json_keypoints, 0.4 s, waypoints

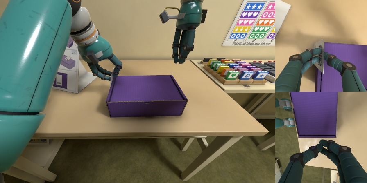R 534 -147 921, -16 0 -99, 99 3 -16, 0, tips 0 -4 144, 12 4 146, -12 4 146. L 529 98 863, 40 -18 -90, 2 -98 20, 4, tips 0 12 145, 12 -8 147, -12 -11 146. Base. Head 0 38. Camera 194 0 1043, 79 0 -62, 0 -100 0
{"right": {"points": [553.1, -146.6, 1039.5, 523.7, -146.9, 922.7, 543.4, -146.3, 919.4], "thumb": [0.0, -3.9, 143.9], "index": [11.5, 4.4, 146.0], "middle": [-11.5, 4.0, 146.1]}, "left": {"points": [480.8, 118.6, 970.3, 529.5, 85.6, 865.0, 529.1, 109.5, 860.2], "thumb": [0.0, 11.6, 145.0], "index": [11.5, -8.3, 146.6], "middle": [-11.5, -11.4, 146.4]}, "base": [0.0, 0.0, 0.000], "head": [0.001, 0.662]}

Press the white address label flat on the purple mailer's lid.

{"right": {"points": [552.9, -146.3, 1039.5, 523.5, -146.7, 922.7, 543.3, -146.1, 919.5], "thumb": [0.0, -3.5, 144.3], "index": [11.5, 3.9, 145.9], "middle": [-11.5, 3.3, 146.5]}, "left": {"points": [480.7, 129.5, 979.6, 529.4, 98.7, 873.9, 529.1, 118.3, 869.9], "thumb": [0.0, 6.5, 145.1], "index": [11.5, -4.7, 146.6], "middle": [-11.5, -4.5, 146.5]}, "base": [0.1, -0.1, 0.000]}
